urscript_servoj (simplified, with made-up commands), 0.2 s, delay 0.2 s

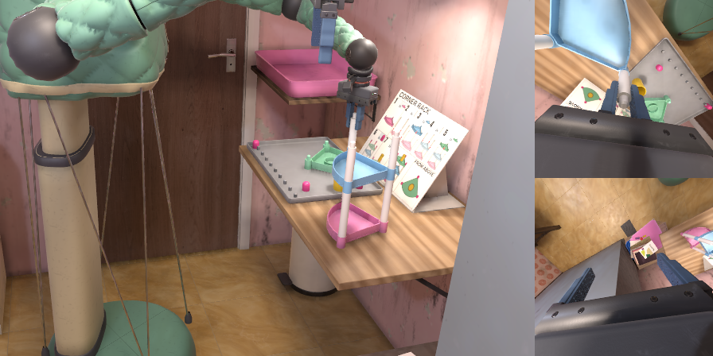R joints -59 85 85 102 93 -116 8, 523 -763 1462, 0 0 -100, 0 100 0, 110. L joints 76 22 -91 97 -104 85 -58, 729 -75 1079, 0 0 -100, -72 70 0, 21. Torso joints 915. Base. Camera 382 -1832 1712, 5 91 -42, 100 -3 5
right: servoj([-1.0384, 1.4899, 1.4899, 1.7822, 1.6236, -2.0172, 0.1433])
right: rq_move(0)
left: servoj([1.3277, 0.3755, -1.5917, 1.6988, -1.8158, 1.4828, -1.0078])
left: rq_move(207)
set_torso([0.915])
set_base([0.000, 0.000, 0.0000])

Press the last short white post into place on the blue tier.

right: servoj([-1.0363, 1.4902, 1.4923, 1.7821, 1.6243, -2.0207, 0.1437])
left: servoj([1.3293, 0.3768, -1.5917, 1.7030, -1.8144, 1.4846, -1.0052])
left: rq_move(154)
set_torso([0.913])
set_base([0.000, 0.000, -0.0004])
